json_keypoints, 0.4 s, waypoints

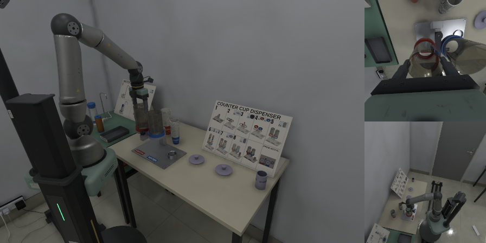R 364 -149 265, 0 0 -100, -51 -86 0, 81. Base. Camera -653 -601 700, 88 19 -44, 19 -98 -5
{"arm": {"points": [363.4, -149.4, 384.6, 389.1, -105.6, 264.8, 338.3, -192.5, 264.4]}, "base": [0.0, 0.0, 0.000]}

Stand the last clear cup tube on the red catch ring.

{"arm": {"points": [363.6, -149.1, 375.8, 386.2, -109.8, 255.8, 341.0, -188.3, 255.7]}, "base": [0.0, -0.1, 0.000]}
